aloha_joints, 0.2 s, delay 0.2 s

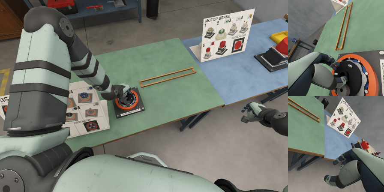R joints 148 31 -26 128 -10 24 -33, 421 -383 172, 1 0 -100, 98 -18 1, 20, tips 12 16 104, 13 62 105, 5 36 62, -8 34 55. L joints 117 13 6 120 -3 37 -23, 461 187 75, 0 0 -100, -98 17 0, 31, tips 16 -21 104, 20 -65 106, 5 -65 105, -8 -34 55. Torso joints 802. Base. Head 12 60. Camera 121 11 718, 49 10 -87, 21 -98 0
[2.049, 0.227, 0.106, 2.088, -0.044, 0.647, -0.405, 0.39, 0.016, -0.021, 0.104, 0.020, -0.065, 0.106, 0.005, -0.065, 0.105, -0.008, -0.034, 0.055, 2.579, 0.548, -0.449, 2.240, -0.175, 0.417, -0.573, 0.25, 0.012, 0.016, 0.104, 0.013, 0.062, 0.105, 0.005, 0.036, 0.062, -0.008, 0.034, 0.055, 0.802, 0.000, 0.000, 0.000, 0.209, 1.048]

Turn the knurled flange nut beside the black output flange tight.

[2.055, 0.272, 0.056, 2.124, -0.111, 0.668, -0.485, 0.47, 0.014, -0.014, 0.105, 0.020, -0.065, 0.105, 0.005, -0.065, 0.105, -0.008, -0.034, 0.055, 2.578, 0.547, -0.446, 2.239, -0.173, 0.417, -0.569, 0.26, 0.013, 0.016, 0.104, 0.013, 0.061, 0.105, 0.005, 0.036, 0.062, -0.008, 0.034, 0.055, 0.802, 0.000, 0.000, 0.001, 0.207, 1.048]
